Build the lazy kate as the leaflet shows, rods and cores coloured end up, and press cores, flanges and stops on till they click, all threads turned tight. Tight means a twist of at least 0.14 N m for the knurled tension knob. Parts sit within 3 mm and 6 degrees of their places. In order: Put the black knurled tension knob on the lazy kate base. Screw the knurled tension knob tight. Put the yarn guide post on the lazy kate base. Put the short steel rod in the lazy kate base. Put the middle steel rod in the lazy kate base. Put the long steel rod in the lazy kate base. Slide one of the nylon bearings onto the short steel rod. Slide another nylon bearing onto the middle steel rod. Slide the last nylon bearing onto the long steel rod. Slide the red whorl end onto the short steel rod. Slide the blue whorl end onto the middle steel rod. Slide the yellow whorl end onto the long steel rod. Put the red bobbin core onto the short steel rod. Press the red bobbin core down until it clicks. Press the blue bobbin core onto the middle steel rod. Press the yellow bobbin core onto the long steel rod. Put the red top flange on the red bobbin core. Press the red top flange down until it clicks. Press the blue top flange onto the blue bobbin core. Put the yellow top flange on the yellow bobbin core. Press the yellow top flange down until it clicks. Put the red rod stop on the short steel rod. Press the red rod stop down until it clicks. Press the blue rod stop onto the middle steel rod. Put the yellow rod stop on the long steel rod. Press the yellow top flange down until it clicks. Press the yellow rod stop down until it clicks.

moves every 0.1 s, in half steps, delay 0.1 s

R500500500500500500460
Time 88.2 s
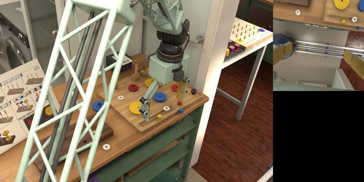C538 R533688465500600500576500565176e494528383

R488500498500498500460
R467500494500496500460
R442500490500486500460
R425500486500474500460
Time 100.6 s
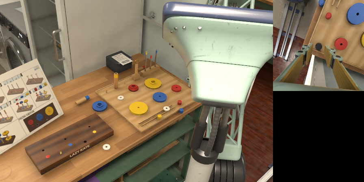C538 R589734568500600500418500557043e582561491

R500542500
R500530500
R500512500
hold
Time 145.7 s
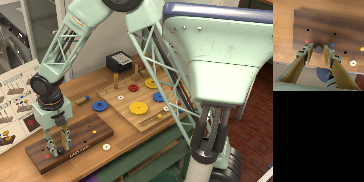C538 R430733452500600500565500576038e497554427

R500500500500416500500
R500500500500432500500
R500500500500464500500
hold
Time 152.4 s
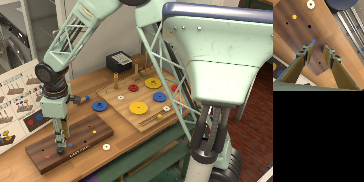C538 R436723463499600500493500400037e506550430

R556482603500486498500
R558482603502484498500
R556482603504482497500
R556482603504482497500
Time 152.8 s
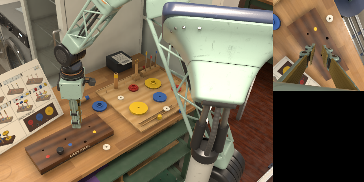C538 R447720484499600498505498400025e514549439

R556482603504482497500
R556484603504482497500
R556484603504482497500
R556484603504482497500
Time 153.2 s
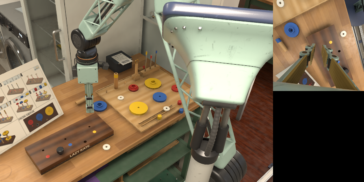C538 R458716505499600498517498402025e521549448

R558484603504482497500
R556482603506482497500
R556482603506482497500
R556482603504482497500
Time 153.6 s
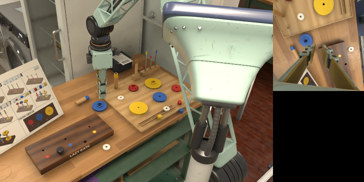C538 R470712526499600498530499405025e527550457

R556484605504482497500
R556484603504482497500
R556482603504482497500
R556482603504482497500
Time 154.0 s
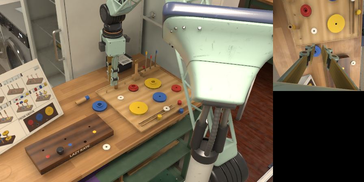C538 R481708547499600498542499409025e532553467

R556486603504482497500
R556484603504480497500
R556484605504480499500
R556484603504482499500
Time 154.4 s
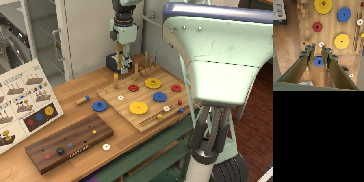C538 R493704568499600498554499416025e536558478

R556484603504484497500
R554486603504486497500
R554496603504488497500
R550504594504492499500
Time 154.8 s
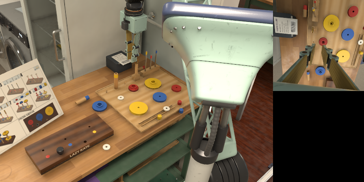C538 R504701588499600498563499422025e541565490

R536518567
R522526541506498497500
R509520517
hold
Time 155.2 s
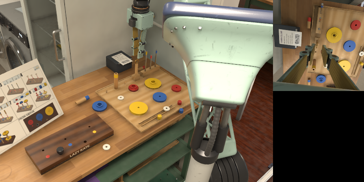C538 R510705599500600499564499423025e542570498

R498500498
R498502498502500500500
R498504500
R498516502
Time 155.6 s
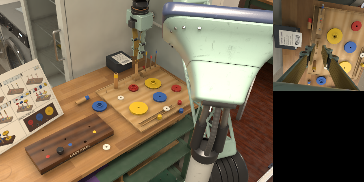C538 R510705599500600500564500423025e542569497

R495536505
R496562503
R498578502
R500586500
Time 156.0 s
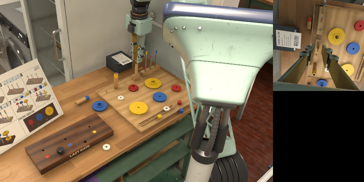C538 R509716599500600500564500423025e540573501

R500580500
R500560500
R500538500
R500518498
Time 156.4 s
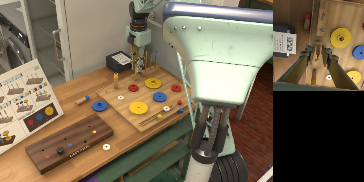C538 R509729599500600500564500423025e539578506

hold
R500500500
R500498500500500500474
R500500500
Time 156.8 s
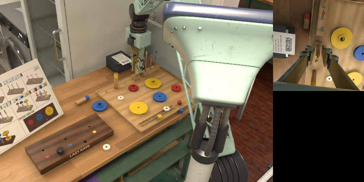C538 R509730599500600500564500423020e539578506

hold
hold
hold
hold
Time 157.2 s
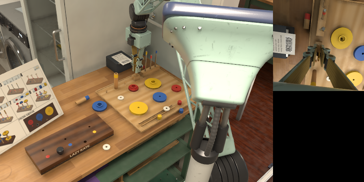C538 R509730599500600500564500423010e539578506

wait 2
R500482500
R500464500
R500448498
R497450490
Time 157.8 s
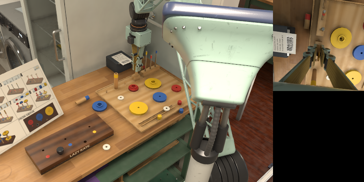C538 R509725599500600500564500423010e539576504

R487458464
R476472435
R469486412
R465492398
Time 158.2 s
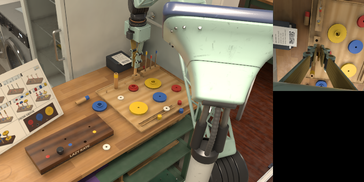C538 R506718590500600501564501423010e538568494

R462498394
R462500394
R462500396
R462500396
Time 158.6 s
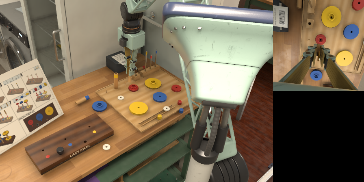C538 R498718568501600502564501423010e535559480

R460500397
R462500396
R462498394
R462500396
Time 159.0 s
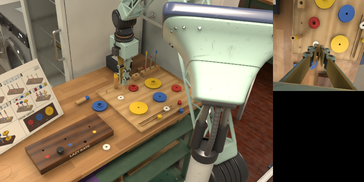C538 R490718547501600502564501423010e533553467

R460500395
R460500397
R462500394
R462500396
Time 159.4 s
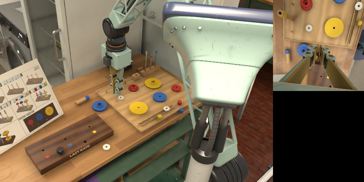C538 R482718526501600502564501423010e530548455

R460500397
R460500397
R460500395
R462500394
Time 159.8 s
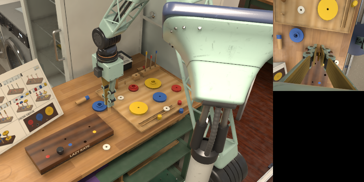C538 R475718504501600502564501423010e528545444

R463500398
R466500408
R471500429
R481500452
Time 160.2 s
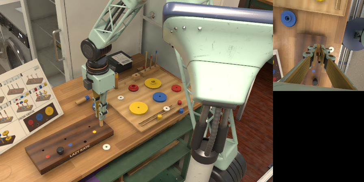C538 R468718484501600502564501423010e526543434

R491500477
R497500492
hold
hold
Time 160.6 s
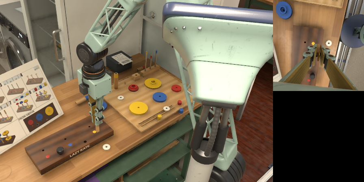C538 R466718479500600500564500423010e526543433

hold
R496504499
R491506495
R482508487
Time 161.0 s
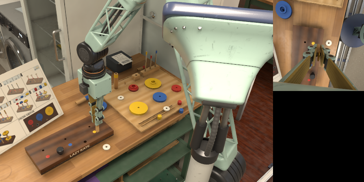C538 R465718479500600500564500423010e525543434

R472506476
R461506467
R456506464
R459508468
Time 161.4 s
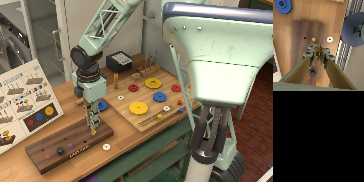C538 R459719474501600501564500423010e521544432

R466508473
R477508481
R488506490
R495510497
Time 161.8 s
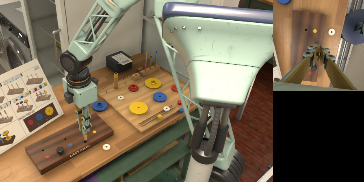C538 R453721469501600501564500423010e517545431

R500512500
R500516500
R500516500
R500522500
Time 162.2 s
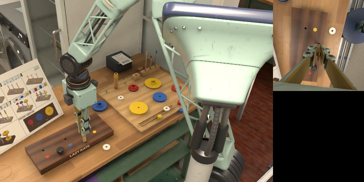C538 R453724469500600500564500423010e515546432

R500528500
R500526500
R500518500
hold
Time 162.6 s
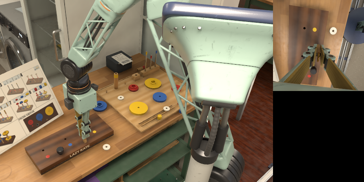C538 R453729469500600500564500423010e511548434

hold
R500502500500500500511
hold
hold
